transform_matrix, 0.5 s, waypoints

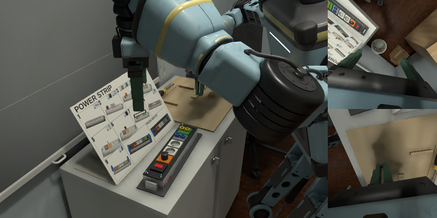R 307 -382 112, 0 0 -100, 90 -43 0, 8. L 509 263 459, 0 0 -100, 0 100 0, 110. Base. Camera 457 838 753, 1 -86 -51, -100 1 -2
right matrix: 0.429 0.903 -0.003 0.307 0.903 -0.429 0.003 -0.382 0.001 -0.004 -1.000 0.112; gripper: 0.008
left matrix: -1.000 0.000 0.003 0.509 0.000 1.000 -0.003 0.263 -0.003 -0.003 -1.000 0.459; gripper: 0.110
base: 0.000 0.000 0.000

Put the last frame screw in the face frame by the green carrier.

right matrix: 0.437 0.899 0.003 0.346 0.899 -0.437 0.004 -0.216 0.005 0.001 -1.000 0.109; gripper: 0.000
left matrix: -1.000 0.000 0.003 0.509 0.000 1.000 -0.004 0.263 -0.003 -0.004 -1.000 0.459
